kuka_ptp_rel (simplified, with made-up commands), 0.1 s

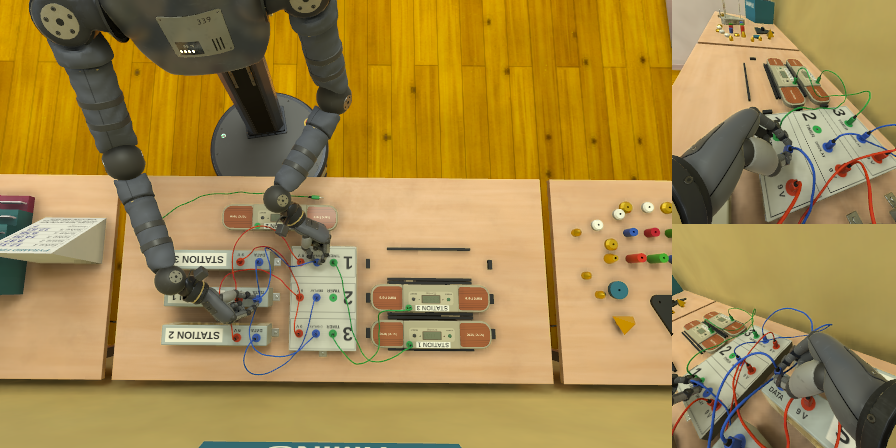R joints 37 8 -25 53 68 -46 -3, 662 -30 132, -11 70 -71, 98 19 4, 0, tips 15 38 124, 17 58 126, 7 45 63, -10 43 56, -22 42 51. L joints 15 10 -40 85 -35 -78 142, 576 155 83, 69 -15 -71, -17 -98 5, 0, tips 11 -38 123, 21 -57 125, 6 -45 62, -10 -43 56, -22 -42 51. Torso joints 806. Base. Camera 663 196 1261, -15 3 -99, 16 99 0

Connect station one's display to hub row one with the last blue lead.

R: PTP_REL {A1 0.02, A2 -0.01, A3 0.01, A4 -0.05, A5 0.02, A6 0.00, A7 -0.03}
R: GRIP(0.3)
